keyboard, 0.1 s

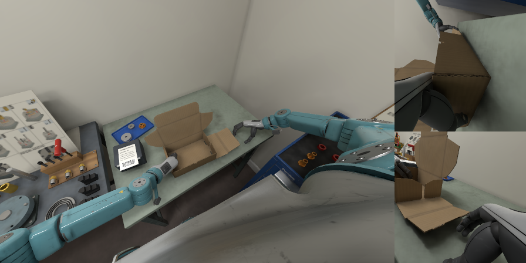R 238 591 419, -38 88 -29, -77 -12 63, 55, tips 15 11 124, 21 82 125, 4 82 125. L -137 594 285, -23 74 63, -81 21 -55, 3, tips 9 -39 122, 22 -54 123, 4 -58 124. Base. Head -26 52. Camera 615, 0 79 62, 100 0 0

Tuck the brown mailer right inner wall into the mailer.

R> a8 r1 s4 L> x3
